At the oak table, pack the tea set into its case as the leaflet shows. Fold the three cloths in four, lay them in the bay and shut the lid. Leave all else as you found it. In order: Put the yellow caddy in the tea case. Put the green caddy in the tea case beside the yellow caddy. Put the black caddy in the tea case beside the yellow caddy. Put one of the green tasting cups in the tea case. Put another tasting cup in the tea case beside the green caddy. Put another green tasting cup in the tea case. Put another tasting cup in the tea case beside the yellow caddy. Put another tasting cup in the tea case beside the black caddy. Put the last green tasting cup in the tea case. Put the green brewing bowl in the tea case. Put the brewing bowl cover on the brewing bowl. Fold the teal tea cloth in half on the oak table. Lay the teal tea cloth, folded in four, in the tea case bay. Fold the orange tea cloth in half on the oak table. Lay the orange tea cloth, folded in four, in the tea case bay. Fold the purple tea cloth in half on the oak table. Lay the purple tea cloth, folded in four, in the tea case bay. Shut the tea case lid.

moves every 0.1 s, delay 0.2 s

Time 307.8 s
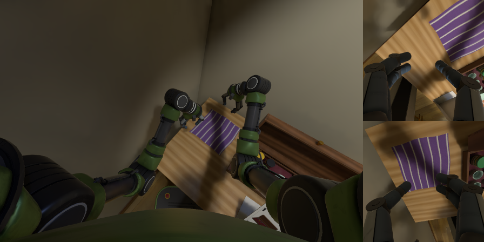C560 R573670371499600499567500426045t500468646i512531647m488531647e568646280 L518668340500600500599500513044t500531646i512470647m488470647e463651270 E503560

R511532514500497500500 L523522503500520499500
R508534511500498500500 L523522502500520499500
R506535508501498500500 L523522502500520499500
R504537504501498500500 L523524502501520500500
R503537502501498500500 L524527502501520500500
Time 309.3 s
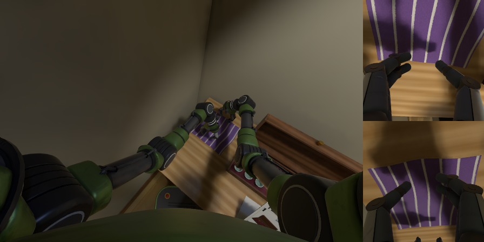C560 R581719381500600500574500432045t500468646i512531647m488531647e572641288 L548716346499600500575500434044t500531646i512470647m488470647e484635292 E503560

R499509499 L499513498
R499507499 L499509499
R499506499 L499507499
R499505499 L499505499
R499504499 L498503499
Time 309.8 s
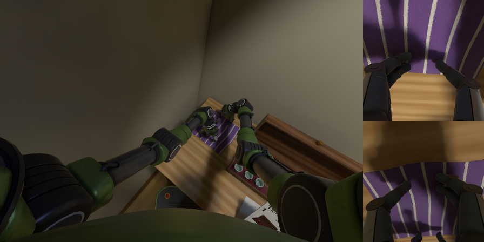C560 R581726381500600500574500432045t500468646i512531647m488531647e573640290 L549726346500600500574500433044t500531646i512470647m488470647e489630297 E503560

L498502498
R499501498 Lt500501500
R499501499 Lt500501499
hold
hold
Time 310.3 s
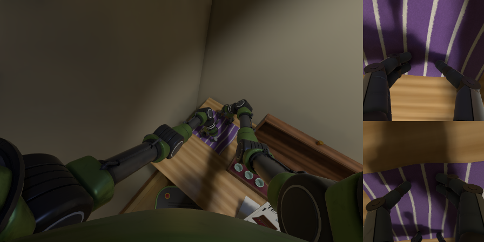C560 R581727382500600500574500432045t500468646i512530647m488530647e573639292 L549727347500600500574500433044t500531646i512470647m488470647e490627300 E503560

hold
Rt500500499
hold
Rt500505499i500496500m500496500 Lt500497500i500504500m500504500
Rt500505500i500495500m500495500 Lt500496500i500505500m500505500
hold
Rt500504500i500495500m500495500 Lt500496500i500505500m500505500
Rt500504500i500495500m500495500 Lt500496500i500505500m500504500
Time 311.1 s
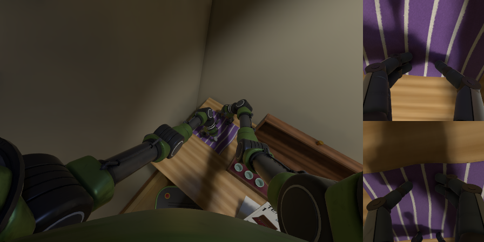C560 R581727382500600500574500432039t500472645i512528646m488528647e573639292 L549727347499600501574501433040t500529645i512472646m488472646e491627300 E503560

Rt500504500m500495500 Lm500504500
Rt500504500i500495500m500495500 Lt500496500i500504500m500504500
Rt500504500i500496500m500495500 Li500504500m500504500
Rt500504500i500496500 Lt500496500i500504500m500504500
Rt500504500i500496500m500496500 Lt500496501i500504501m500504501
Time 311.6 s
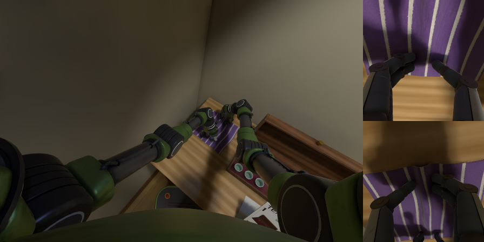C560 R581727382500600500574500432028t500478645i512522646m488522646e573639292 L549727347500600501574501433030t500524645i512478646m488477646e491627300 E503560

Rt500504500i500496500m500496500 Li500504501m500504501
Rt500504500m500496500 Lt500496500i500504500m500504500
Rt500504500i500496500m500496500 Lt500495500i500505500m500505500
Rt500504501m500496501 Lt500494500i500505500m500505500
Rt500504501i500497501m500496501 Li500505500m500505500
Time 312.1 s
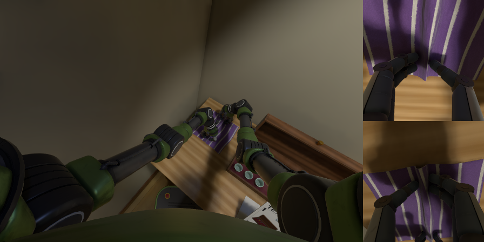C560 R581727382500600500574500432017t500483645i512517646m488517646e573639292 L549727347500600501574501433020t500519646i512483647m488482647e490627300 E503560

Rt500505500i500497500m500496500 Lt500495500i500505500m500505500
Rt500506500i500496501m500495500 Lt500495500i500505500m500505500
Rt500506500i500495500m500495500 Lt500495500i500505500m500505500
Rt500506500m500495500 Lt500495500i500505500m500505500
Rt500506500i500495500m500495500 Lt500495500i500505500m500505500
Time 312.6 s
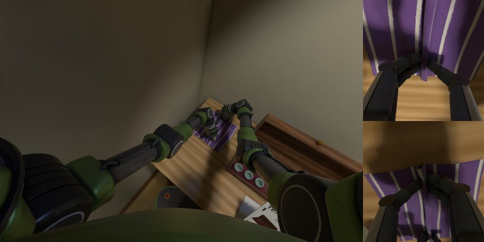C560 R581727382500600500574500432005t500489646i512513647m488511647e573639292 L549727347500600500574500432007t500513646i512490647m488489646e490627300 E503560

Rt500506500i500495500m500495500 Lt500494500i500505500m500505500
Rt500507499i500495500m500494500 Lt500494500i500506500m500506500
Rt500502499i500494499m500493499 Lt500494500i500506500m500506500
Ri500492499m500497499 Lt500499499i500507499m500507499
Lt500492496i500507497m500507497
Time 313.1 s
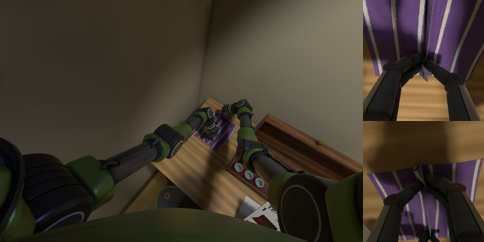C560 R581727382500600500574500432000t500493647i512509648m488508648e573639292 L549727347500600500574500433000t500508647i512493648m488493648e491627300 E503560

Ri500495499 Lt500481491i500515493m500515493
Rt500514494i500491496m500489496 Lt500472484i500521488m500521488
Rt500523487i500484491m500482491 Lt500470482i500523487m500523487
Rt500530482i500478488m500476488
Rm500477488 Lt500472483m500522488
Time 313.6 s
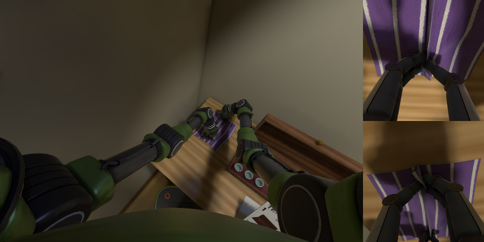C560 R581727382500600500574500432000t500492647i512506648m488507648e573639292 L549727347500600501574500433000t500507646i512495647m488495647e491627300 E503560

Rt500528483
hold
Ri500479489
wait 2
R500498499 L497499497
R500495499 L497496497
R500491499 L497491497
R500486499 L498487497
R499481499 L497482496
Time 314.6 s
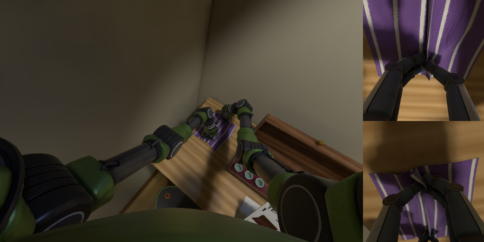C560 R580727381500600500574500432000t500493646i512506647m488506647e573640291 L549726347500600500574500433000t500506646i512496647m488495647e490628299 E503560

R499477499 L497479496
R499473500 L497475496
R499471500 L497473497
R498470499 L496471496
R497468498500499500500 L495470494
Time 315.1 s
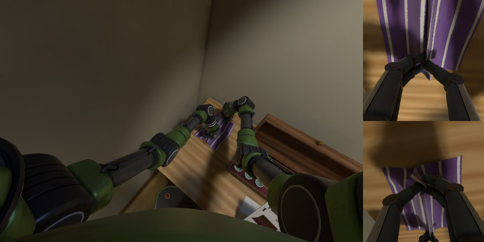C560 R580718381500600500574500432000t500494646i512506647m488506647e572642288 L549718347500600501574500433000t500506646i512496647m488495647e486634293 E503560

R495468497 L493469492500499500500
R493469495500498500500 L492470491
R489470494501498500500 L489472489500498501500
R486471493501498500500 L487474488500497501500
R482475491501497501500 L484476485500496501500
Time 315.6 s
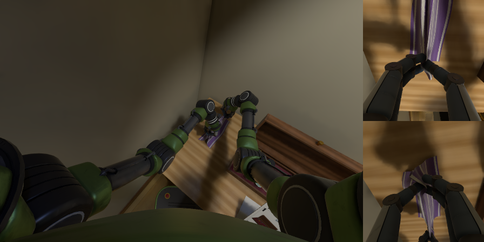C560 R578706380500600500575500434000t500494646i512506647m488506647e571644284 L547705345500600501574500433000t500506646i512496647m488495647e482639288 E503560

R478478490501496501500 L480479483500496501500
R473482488501495501500 L476483480500496502500
R469484487501495501500 L473486479500495502500
R465487487501495501500 L471489478500494502500
R463490486501494502500 L469492478500494502500
